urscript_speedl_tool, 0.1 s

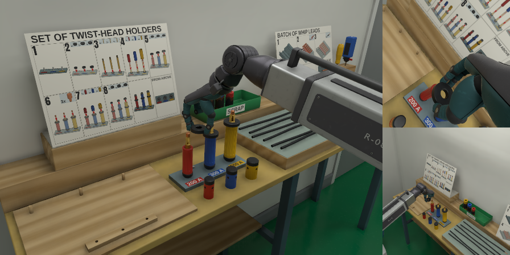R 21 371 791, 0 100 0, -82 1 58, 38, tips 14 16 122, 24 68 123, 6 70 123, -8 29 64, -17 31 57. Base. Camera 572, 1 43 90, 100 -1 0

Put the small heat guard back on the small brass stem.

speedl(in_tool([-0.013, 0.121, 0.039, -0.02, 0.01, 0.83]), a=5)
rq_move(192)
set_thumb([0.000, 0.000, 0.000])
set_index([0.000, 0.000, 0.000])
set_middle([0.000, 0.000, 0.000])
set_ring([0.000, 0.000, 0.000])
set_little([0.000, 0.000, 0.000])
set_base([0.000, 0.000, 0.00])
